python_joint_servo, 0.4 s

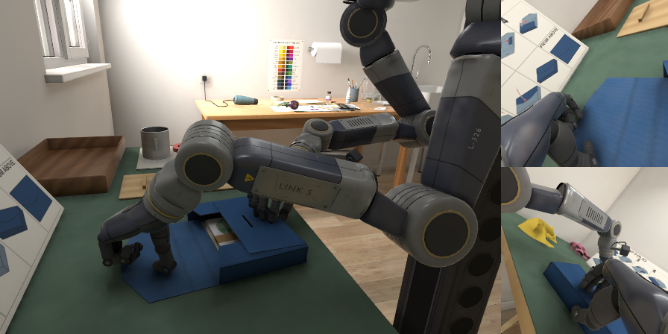R joints 28 -32 -42 110 45 -39 -74, 347 80 34, 38 43 -82, 54 62 57, 34, tips 16 22 124, 21 70 125, 4 72 125, -13 67 122, -28 69 109. L joints 17 26 -22 81 23 -67 -22, 576 155 1, 4 -2 -100, -90 43 -5, 25, tips 16 -17 106, 17 -71 106, 6 -44 74, -10 -40 66, -21 -39 59. Torso joints 568. Base. Camera 476 591 317, -15 -93 -33, -99 15 2
right.servo_j([0.488, -0.556, -0.740, 1.927, 0.789, -0.686, -1.286])
right.gripper.move(0.034)
right.move_thumb(0.016, 0.022, 0.124)
right.move_index(0.021, 0.070, 0.125)
right.move_middle(0.004, 0.072, 0.125)
right.move_ring(-0.013, 0.067, 0.122)
right.move_little(-0.028, 0.069, 0.109)
left.servo_j([0.294, 0.446, -0.378, 1.405, 0.405, -1.167, -0.376])
left.gripper.move(0.025)
left.move_thumb(0.016, -0.017, 0.106)
left.move_index(0.017, -0.071, 0.106)
left.move_middle(0.006, -0.044, 0.074)
left.move_ring(-0.010, -0.040, 0.066)
left.move_little(-0.021, -0.039, 0.059)
torso.move(0.568)
base.move(0.000, 0.000, 0.000)

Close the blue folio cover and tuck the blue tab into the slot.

right.servo_j([0.490, -0.553, -0.743, 1.923, 0.788, -0.687, -1.284])
right.gripper.move(0.029)
right.move_thumb(0.016, 0.024, 0.124)
right.move_index(0.021, 0.068, 0.125)
right.move_middle(0.004, 0.069, 0.125)
right.move_ring(-0.013, 0.065, 0.122)
right.move_little(-0.028, 0.067, 0.109)
left.servo_j([0.296, 0.456, -0.376, 1.408, 0.405, -1.194, -0.374])
left.gripper.move(0.028)
left.move_index(0.016, -0.078, 0.108)
